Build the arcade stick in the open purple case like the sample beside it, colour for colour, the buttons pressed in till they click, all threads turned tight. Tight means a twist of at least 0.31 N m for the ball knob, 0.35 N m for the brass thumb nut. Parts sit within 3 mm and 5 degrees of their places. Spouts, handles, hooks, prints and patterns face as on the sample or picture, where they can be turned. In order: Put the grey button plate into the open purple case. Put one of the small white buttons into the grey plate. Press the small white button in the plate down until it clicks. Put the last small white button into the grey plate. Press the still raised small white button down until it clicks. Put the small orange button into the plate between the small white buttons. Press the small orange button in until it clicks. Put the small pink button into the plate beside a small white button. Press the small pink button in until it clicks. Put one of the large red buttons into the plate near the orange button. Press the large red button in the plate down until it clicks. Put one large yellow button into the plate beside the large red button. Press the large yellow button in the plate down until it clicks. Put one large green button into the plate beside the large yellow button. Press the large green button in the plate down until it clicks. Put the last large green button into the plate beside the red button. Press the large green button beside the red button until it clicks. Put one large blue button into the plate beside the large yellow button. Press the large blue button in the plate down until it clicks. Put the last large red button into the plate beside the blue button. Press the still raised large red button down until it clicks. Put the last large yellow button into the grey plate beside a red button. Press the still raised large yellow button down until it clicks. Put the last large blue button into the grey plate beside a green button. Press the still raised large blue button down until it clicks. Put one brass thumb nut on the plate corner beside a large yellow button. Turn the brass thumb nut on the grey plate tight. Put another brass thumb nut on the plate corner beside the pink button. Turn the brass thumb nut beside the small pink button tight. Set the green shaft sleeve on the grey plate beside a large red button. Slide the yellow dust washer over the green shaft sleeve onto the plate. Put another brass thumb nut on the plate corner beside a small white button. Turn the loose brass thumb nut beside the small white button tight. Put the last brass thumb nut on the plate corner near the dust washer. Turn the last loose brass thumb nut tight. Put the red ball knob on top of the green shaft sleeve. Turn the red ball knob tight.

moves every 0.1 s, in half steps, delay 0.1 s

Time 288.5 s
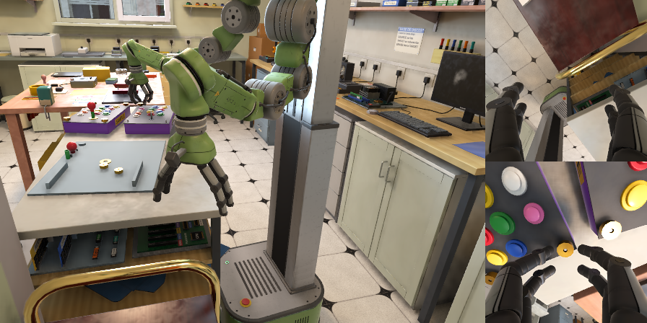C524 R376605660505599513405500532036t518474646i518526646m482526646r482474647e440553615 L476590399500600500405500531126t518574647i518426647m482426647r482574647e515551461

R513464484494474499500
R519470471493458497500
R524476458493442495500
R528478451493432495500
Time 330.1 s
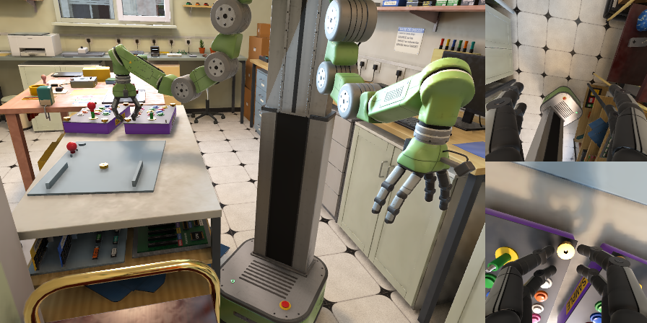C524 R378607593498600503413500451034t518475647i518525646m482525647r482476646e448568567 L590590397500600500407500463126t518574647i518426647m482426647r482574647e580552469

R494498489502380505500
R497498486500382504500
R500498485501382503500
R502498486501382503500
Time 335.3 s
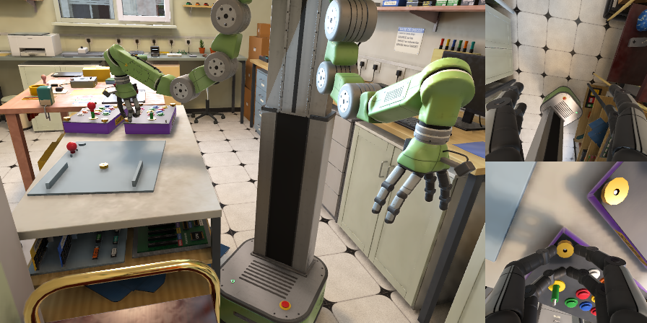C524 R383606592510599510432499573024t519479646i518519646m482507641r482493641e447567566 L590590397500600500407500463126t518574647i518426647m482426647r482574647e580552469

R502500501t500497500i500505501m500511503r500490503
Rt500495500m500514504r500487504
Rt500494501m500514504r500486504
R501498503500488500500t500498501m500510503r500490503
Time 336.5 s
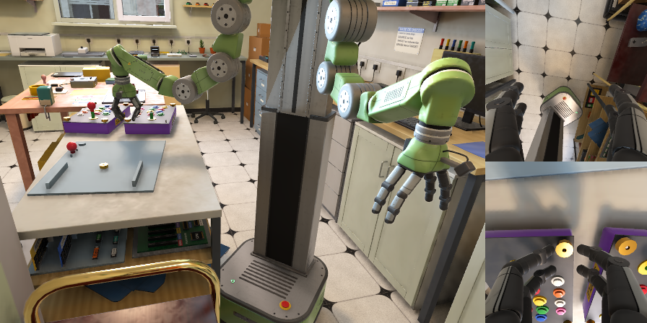C524 R379606594498599513402500482034t519475647i518525647m482525646r482475646e450568565 L590590397500600500407500463126t518574647i518426647m482426647r482574647e580552469

R489498491499384502500
R492500488499384502500
R495498487499384502500
R497498486500384500500
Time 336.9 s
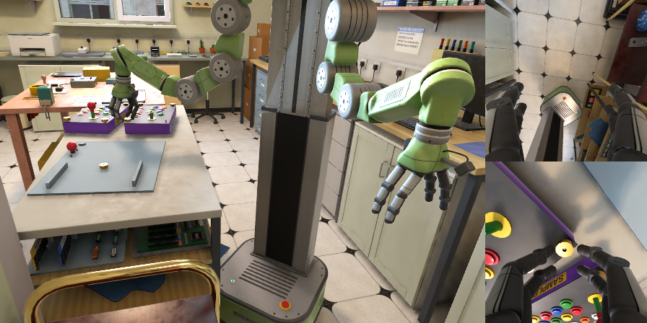C524 R376606591488599507447500416034t519475647i518525647m482525646r482475646e453568565 L590590397500600500407500463126t518574647i518426647m482426647r482574647e580552469

R500498485500384500500
R504500485500384500500
R508500486500384500500
R511498489500384500500
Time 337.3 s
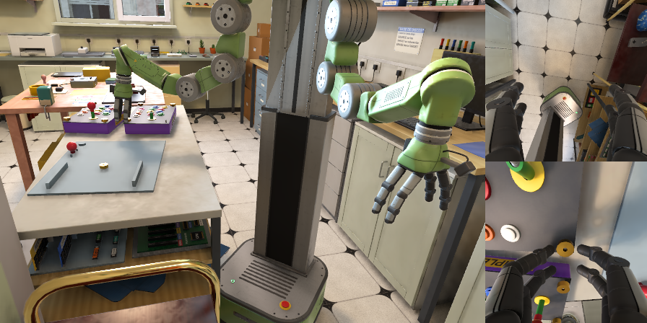C524 R375606588487599496526500403034t519475647i518525647m482525646r482475646e453566566 L590590397500600500407500463126t518574647i518426647m482426647r482574647e580552469

R513498490499384502500
R514498493499384502500
R515498496500384500500
R516498498500384500500
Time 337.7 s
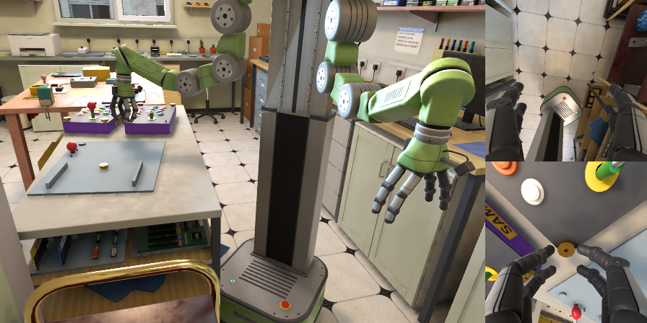C524 R378606585494599488588500453034t519475647i518525647m482525646r482475646e452561567 L590590397500600500407500463126t518574647i518426647m482426647r482574647e580552469

R517498501500384500500
R518498503500384500500
R517498507500384500500
R514498508500398500500
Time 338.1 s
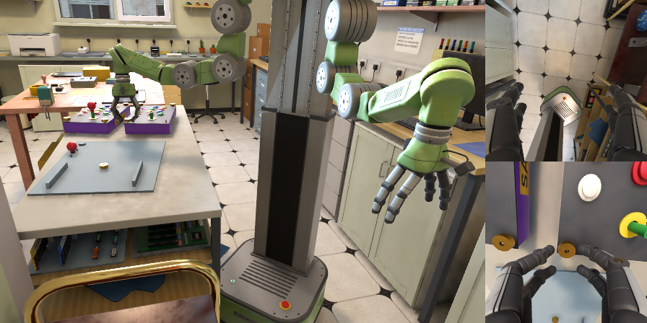C524 R381606585505599487595499533034t519475647i518525647m482525646r482475646e450554568 L590590397500600500407500463126t518574647i518426647m482426647r482574647e580552469

R509498508499422502500
R506498507499450502500t500506500i500495500m500495500r500505500
R505498504500474500500t500512500i500489500m500489500r500511500
R504500502500488500500t500508500i500492500m500491500r500508500
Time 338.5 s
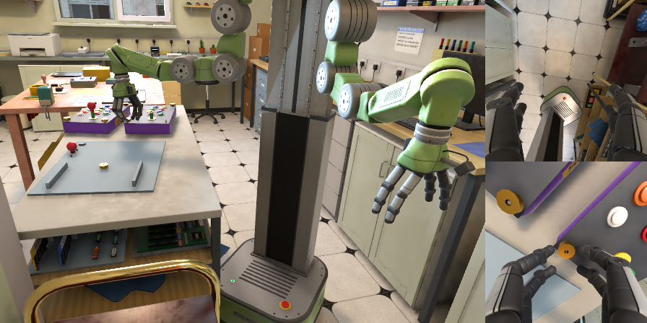C524 R383606587511599491561500579032t519476647i518524647m482524646r482476646e449550567 L590590397500600500407500463126t518574647i518426647m482426647r482574647e580552469

Rt500512495i500483494m500483494r500517494
Rt500527485i500461477m500465479r500535479
Rt500539472i500447456m500453460r500547460
Rm500462467r500538467
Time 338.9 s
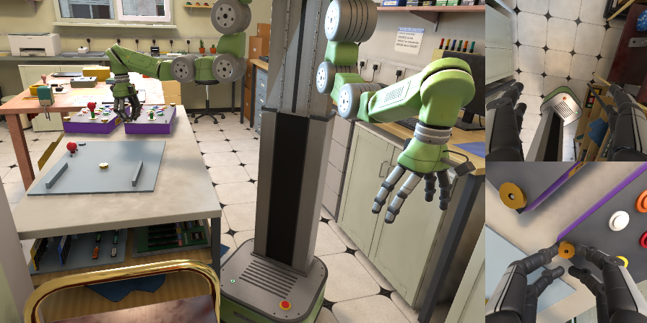C524 R383606587511599492557500582019t519483646i518518646m482506641r482494641e449549567 L590590397500600500407500463126t518574647i518426647m482426647r482574647e580552469

R498496499500526500500t500542470i500445453m500460465r500541465
R493496495500572500500i500444452m500460465
R489496495500606500500r500541465
R486496496502620501500
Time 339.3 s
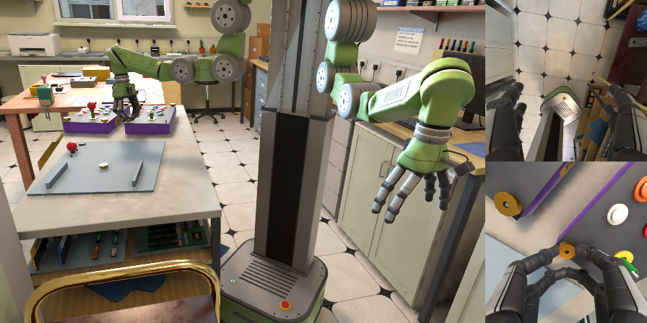C524 R383606586510599490573500568017t519485645i518518646m482505640r482496640e449551567 L590590397500600500407500463126t518574647i518426647m482426647r482574647e580552469

R485496500502622501500
R484496502499622502500
R484496506499622502500
R485496509500620500500
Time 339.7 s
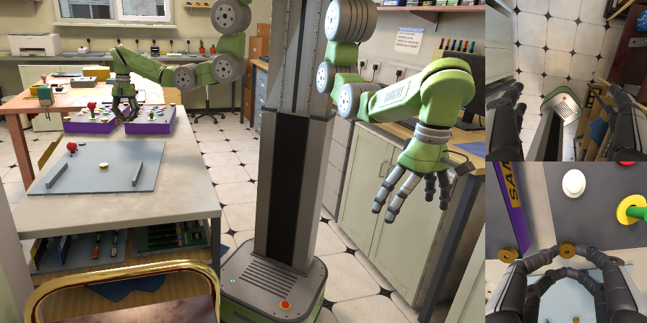C524 R379606585499599486599500489017t519485645i518518646m482505640r482496641e451559568 L590590397500600500407500463126t518574647i518426647m482426647r482574647e580552469

R488496512500620500500
R489496515502620501500
R493496517502622501500
R497496518502622501500
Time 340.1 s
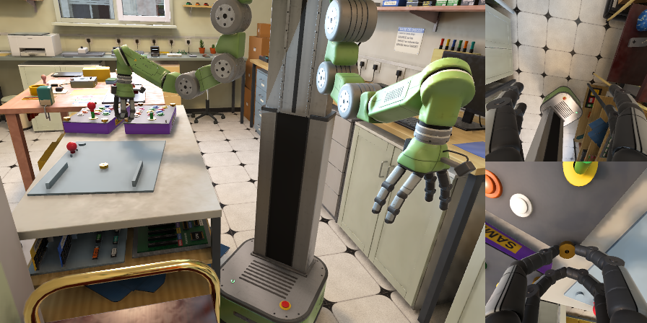C524 R376606587489599492557499418017t519485645i518518646m482505640r482496641e453565567 L590590397500600500407500463126t518574647i518426647m482426647r482574647e580552469

R498496519500622500500
R503496519500620500500
R506496518500620500500
R508496517502622501500
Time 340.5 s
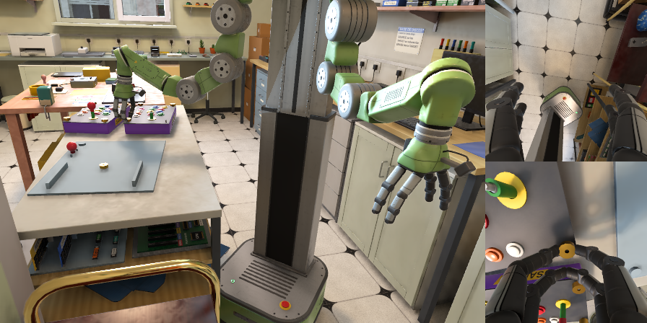C524 R376606591487599503475499403017t519485645i518518646m482505640r482496641e453569566 L590590397500600500407500463126t518574647i518426647m482426647r482574647e580552469

R511496515502622501500
R514496513500622500500
R516496509500620500500
R515496506501622498500t499541471i500444450m500459464r500540463
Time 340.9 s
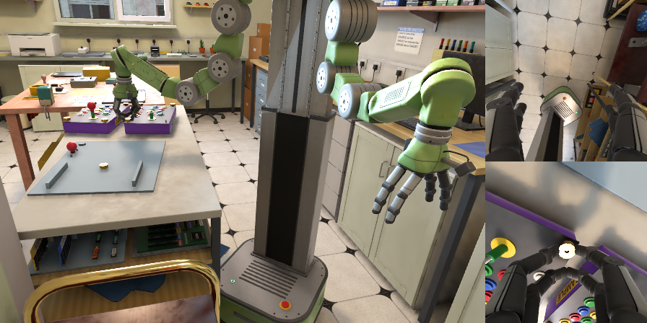C524 R378606593493599512410499456017t519485645i518518646m482505640r482496641e452570565 L590590397500600500407500463126t518574647i518426647m482426647r482574647e580552469

R516496503501622498500
R515496500500622500500
R512496497500606500500t500523488i500465481m500476485r500524485
R510496498500580500500t501500500i500499500m500499500r500501500
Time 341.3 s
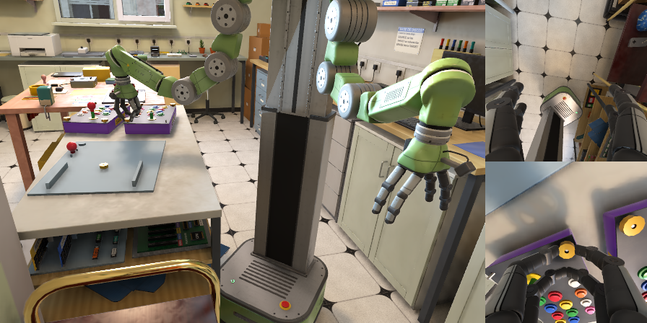C524 R382606593505599513408500539017t518485645i518518646m482505640r482496640e449569565 L590590397500600500407500463126t518574647i518426647m482426647r482574647e580552469

R506496501500552500500t501499500i500501500m500501500r500499500
R504498500500530500500t500499500i500502500
R504498500500516500500t500500499i500502500m500501499r500499499
Rt500500499i500503500m500501500r500499500
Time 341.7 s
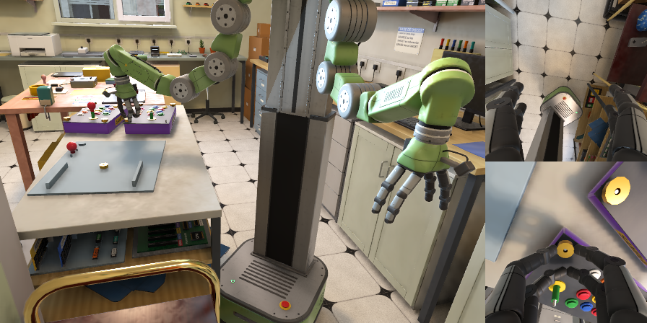C524 R383606592510599510432500574023t519480646i518519646m482507642r482494642e447567566 L590590397500600500407500463126t518574647i518426647m482426647r482574647e580552469

Rt500495499i500506500m500510502r500489502
Rt500494500i500505500m500513504r500486504
Ri500503500m500513504r500486504
Rt500499501m500510503r500490503
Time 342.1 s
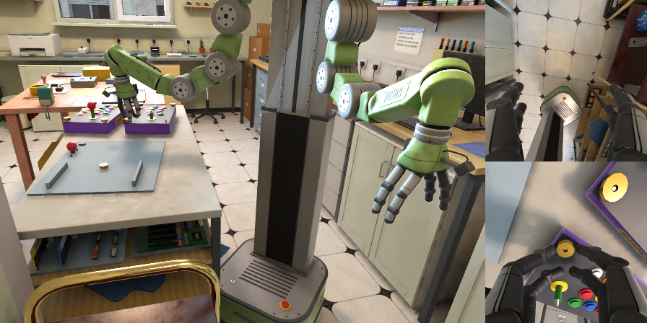C524 R383606592510599509434500576032t519476645i518524646m482514643r482486643e447567566 L590590397500600500407500463126t518574647i518426647m482426647r482574647e580552469

R501498503500484500500m500506502r500494502
R498498506500462500500
R495500507500432500500
R491500507500404500500r500499500
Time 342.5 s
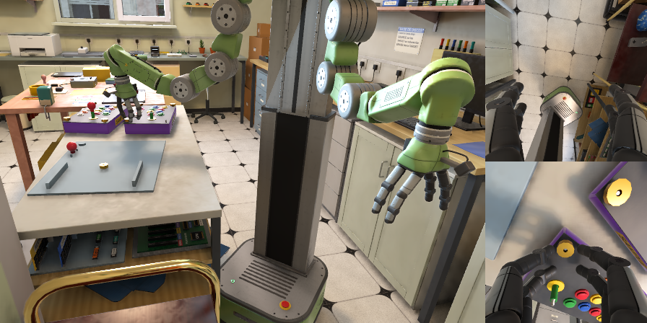C524 R383606593509599511426500567034t519475646i518525646m482524646r482476646e448567566 L590590397500600500407500463126t518574647i518426647m482426647r482574647e580552469

R489500506500388500500
R485498504500382500500
R486498503500382500500
R486498498500382500500
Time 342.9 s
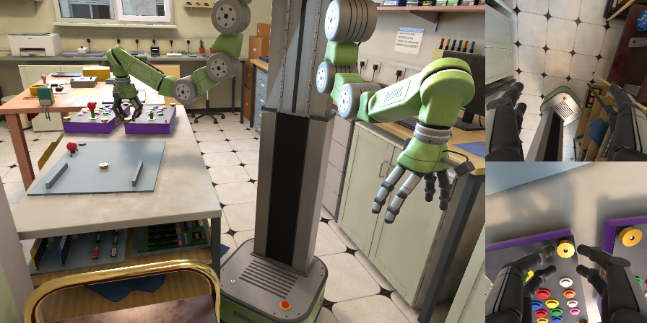C524 R380606594500599514400500499034t519475646i518525646m482524646r482475646e450569565 L590590397500600500407500463126t518574647i518426647m482426647r482574647e580552469

R487498494500382500500
R489498491500382500500
R492498488500382500500
R495500487500382500500
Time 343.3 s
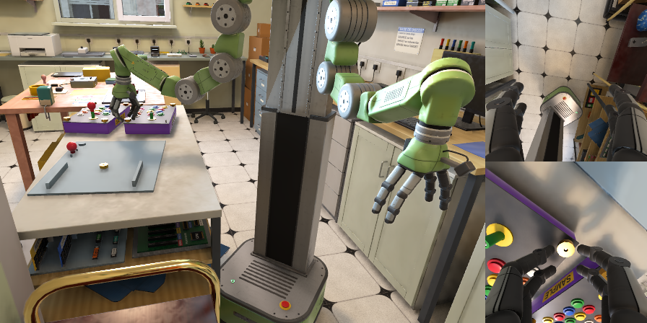C524 R376606592490599509434500425034t519475646i518525646m482524646r482475646e452569565 L590590397500600500407500463126t518574647i518426647m482426647r482574647e580552469

R497500486500382500500
R502498486500382500500
R506498485500380500500
R508498486498380499500
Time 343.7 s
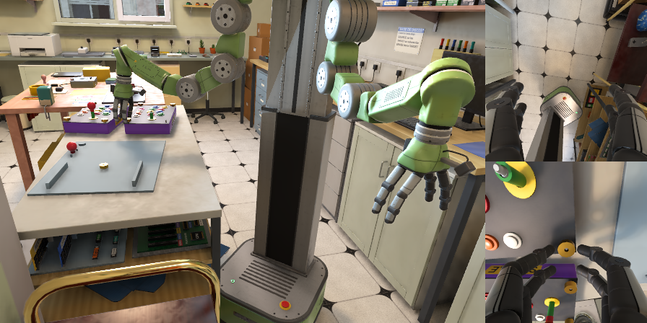C524 R376606588487599497523500403034t519475646i518525646m482524646r482475646e453566566 L590590397500600500407500463126t518574647i518426647m482426647r482574647e580552469

R510498487498382499500
R513498490499382502500
R516500494499380502500
R517500496500380500500
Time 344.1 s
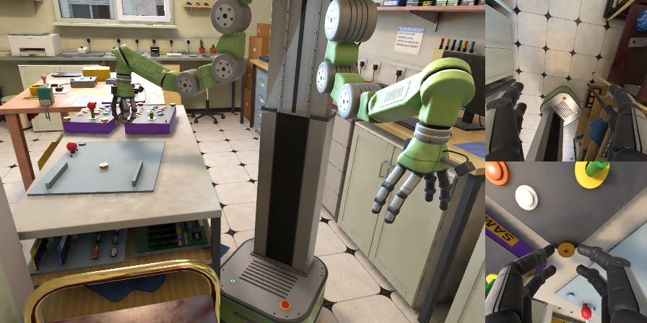C524 R377606586492599489582500443034t519475646i518525646m482524646r482475646e452562567 L590590397500600500407500463126t518574647i518426647m482426647r482574647e580552469

R518498499500382500500
R516498503500382500500
R517498505500382500500
R516498509500382500500
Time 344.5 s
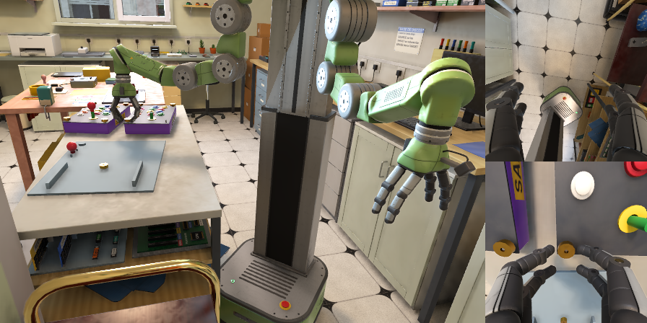C524 R381606585504599487597499524034t519475646i518525646m482524646r482475646e450555568 L590590397500600500407500463126t518574647i518426647m482426647r482574647e580552469

R513498510500398500500
R509498508499424502500
R506498507499454502500t500506500i500495500m500494500r500506500
R505500504500476500500t500511500i500489500m500489500r500511500
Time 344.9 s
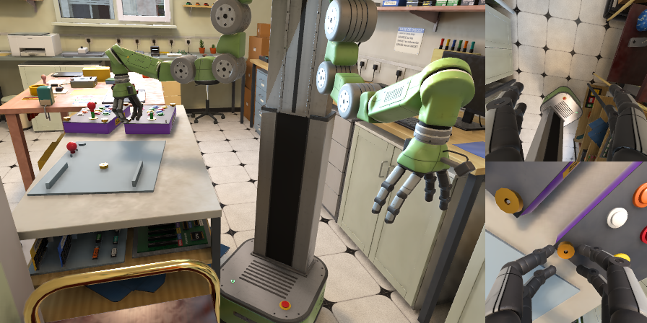C524 R383606587511599492558500581034t519475646i518525646m482524646r482475646e449550567 L590590397500600500407500463126t518574647i518426647m482426647r482574647e580552469

R501498503500488500500r500511500
Rt500505498i500493498m500493497r500507497
Rt499522489i500469484m500471484r500528484
Rt499536477i500452464m500456466r500543466
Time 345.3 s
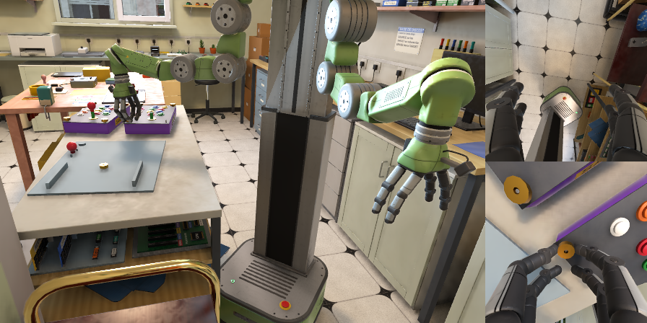C524 R383606587512599493548500588022t519482647i518520647m482514646r482486646e449549567 L590590397500600500407500463126t518574647i518426647m482426647r482574647e580552469

Rt500540471i500447455m500456461r500543462
R501496498500532500500t500540471m500461465r500539466
R496496494502578501500t501542470i500446454m500459464r500541465
R491496492502612501500t500541471
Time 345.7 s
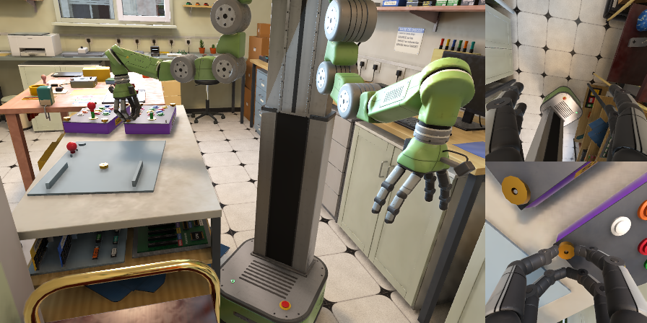C524 R383606587512599492554500584018t518484645i518518645m482504640r482495640e449549567 L590590397500600500407500463126t518574647i518426647m482426647r482574647e580552469

R489496495500624500500
R486496496499624502500
R485496500500624500500
R486496503500624500500
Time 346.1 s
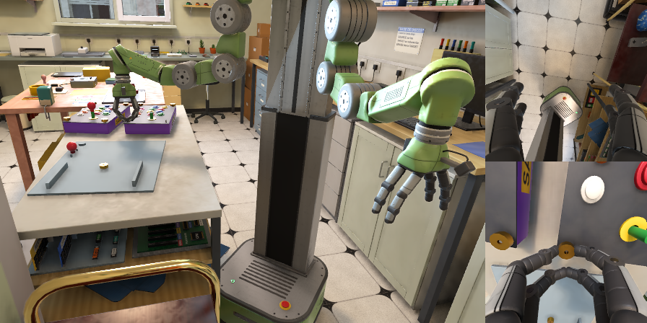C524 R380606585503599487599500517018t518484645i518518645m482504641r482495640e450556568 L590590397500600500407500463126t518574647i518426647m482426647r482574647e580552469

R486496507500624500500
R487496510500624500500
R490496513500624500500
R492496514502624501500
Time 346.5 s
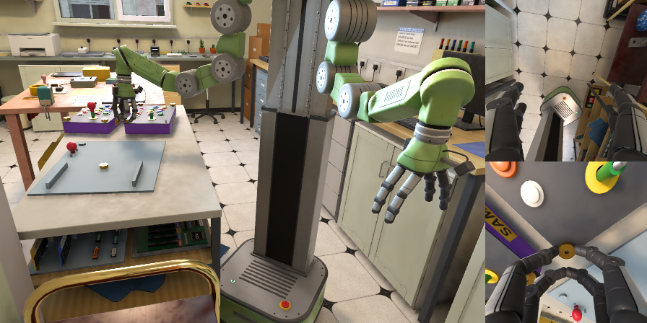C524 R377606586492599489576499435018t518485645i518518645m482504641r482495640e452564567 L590590397500600500407500463126t518574647i518426647m482426647r482574647e580552469

R495496517502624501500
R499496517500624500500
R501496518500624500500
R504496517500624500500
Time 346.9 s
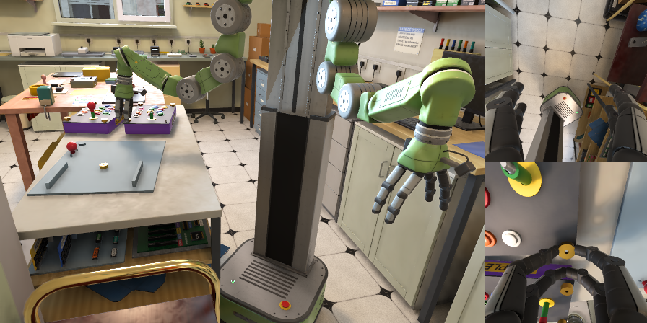C524 R376607589486599500499500400018t519484645i518518645m482504641r482495640e453569566 L590590397500600500407500463126t518574647i518426647m482426647r482574647e580552469

R508496517500626500500
R512496514500624500500
R512496512500624500500
R514496508500624500500
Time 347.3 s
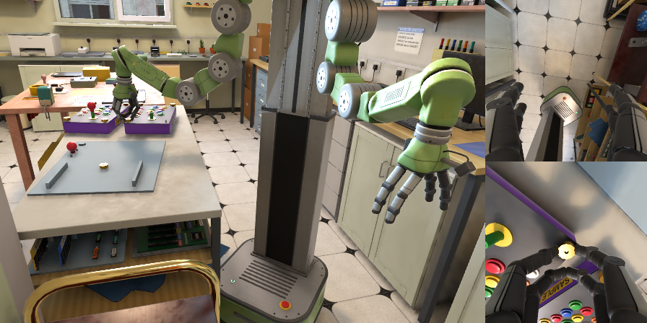C524 R378607593492599511416500446018t519484645i518518645m482504641r482495640e452570565 L590590397500600500407500463126t518574647i518426647m482426647r482574647e580552469

R515496506500624500500
R516496503501624498500
R515496500500624500500t500540473i499447457m500460465r500540466
R512496497500608500500t500521490i500469485m500478486r500522487
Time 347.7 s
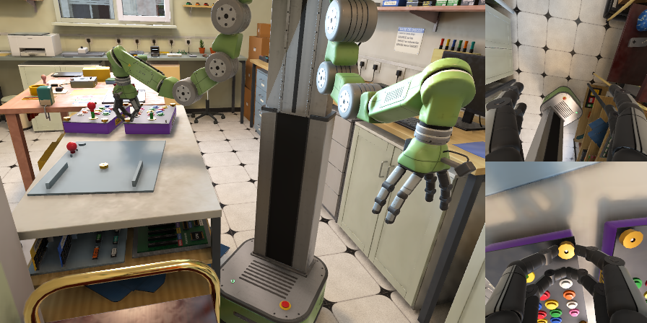C524 R381607593502599514402500519018t519484645i518518645m482504641r482495640e449570565 L590590397500600500407500463126t518574647i518426647m482426647r482574647e580552469

R510496498500578500500t500500499i500500501m500499500r500501500
R504496500500550500500t500499500i500501500m500501500r500499500
R504498502500528500500t500499500i500501500m500501500
R504498500498514499500t500500499i500502499m500501499r500499499
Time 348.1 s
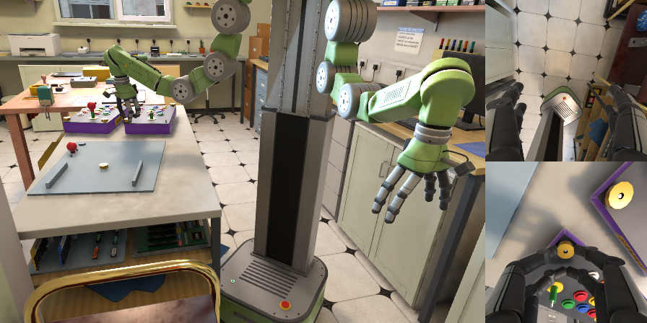C524 R383606592509599510429499571022t519480646i518519646m482506642r482494642e447568565 L590590397500600500407500463126t518574647i518426647m482426647r482574647e580552469

Rt500500499i500503500m500502500r500498500
R502500501t500496500i500506501m500512503r500489503
R502500501500500500500t500494501m500514504r500486504
Ri500503501m500514504r500487504
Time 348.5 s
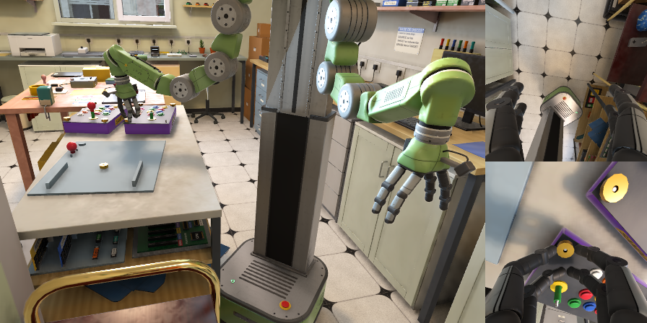C524 R383606592510599509434500575027t519479645i518521646m482509642r482490642e447567566 L590590397500600500407500463126t518574647i518426647m482426647r482574647e580552469

R501498503500486500500t500499500m500509502r500491502
R498498506500462500500t500501500i500501500r500495501
R495500507500434500500t500501500m500503501r500497501
R491500507500408500500r500498501
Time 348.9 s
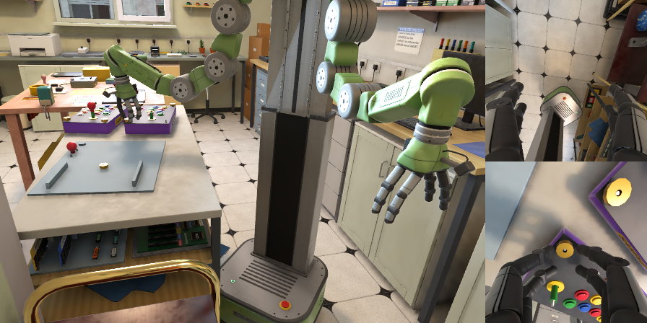C524 R383606593509599510426500567034t519475646i518524646m482523646r482477646e447567566 L590590397500600500407500463126t518574647i518426647m482426647r482574647e580552469

R487498505500392500500
R486498503500386500500
R487498499500386500500
R488498497499386502500
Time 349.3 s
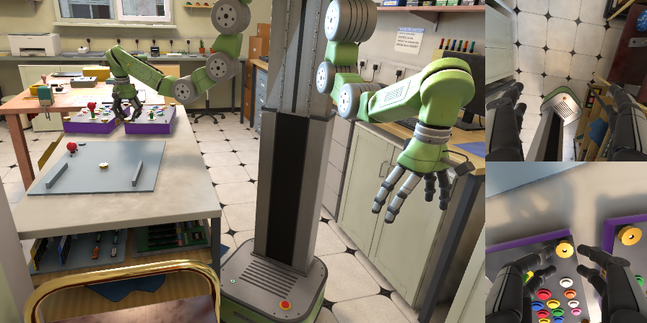C524 R380606594501599514400500502034t519475646i518525646m482525647r482475647e450569565 L590590397500600500407500463126t518574647i518426647m482426647r482574647e580552469

R489498495499388502500
R490498493500386500500
R491498490500386500500
R494500489500386500500
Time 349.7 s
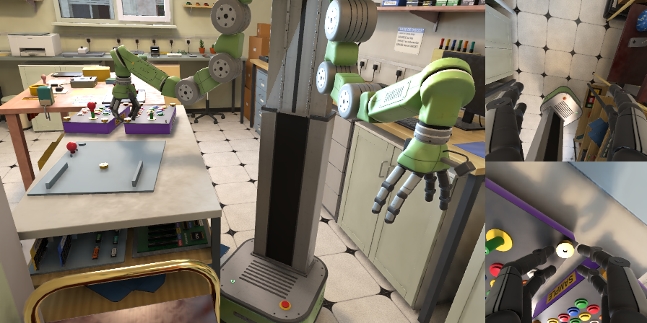C524 R377606592490599510430500429034t519475646i518525646m482525647r482475647e452569565 L590590397500600500407500463126t518574647i518426647m482426647r482574647e580552469

R497500486500386500500
R499498487500386500500
R504498486500386500500
R507498488500388500500
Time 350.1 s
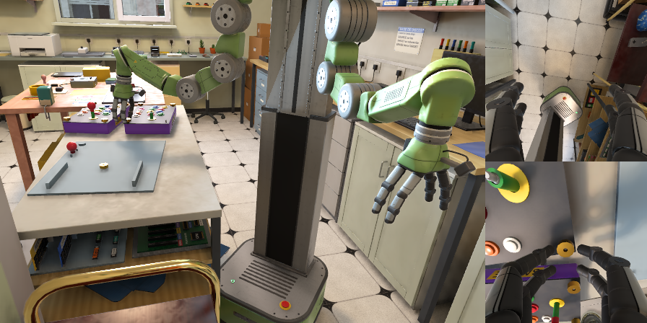C524 R375606589487599500503500400034t519475646i518525646m482525647r482475647e453567566 L590590397500600500407500463126t518574647i518426647m482426647r482574647e580552469

R510498487500386500500
R511498489499386502500
R513498490500386500500
R516498494500386500500
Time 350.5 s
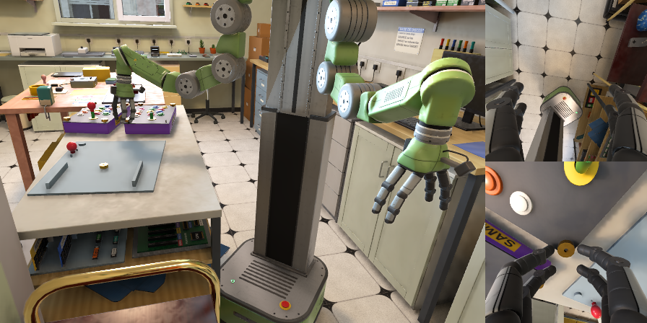C524 R377606586491599490574500433034t519475646i518525646m482525647r482475647e453563567 L590590397500600500407500463126t518574647i518426647m482426647r482574647e580552469

R517498496500386500500
R517498501500386500500
R515498504500386500500
R517498507500386500500
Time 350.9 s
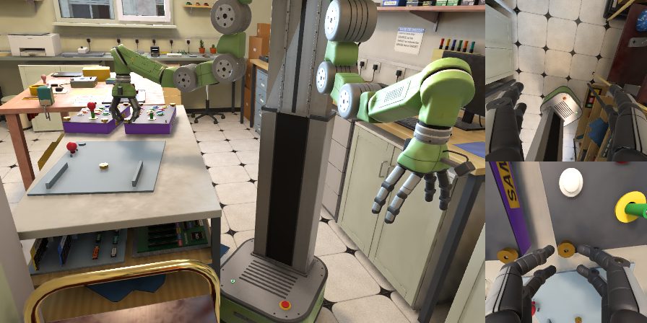C524 R380606585501599487600500507034t519475646i518525646m482525647r482475647e451557567 L590590397500600500407500463126t518574647i518426647m482426647r482574647e580552469

R514498508500402500500
R510498507500426500500m500499500
R507498505500454500500t500505500i500494500m500494500r500506500
R503498503500476500500t500511500i500489500m500488500r500512500
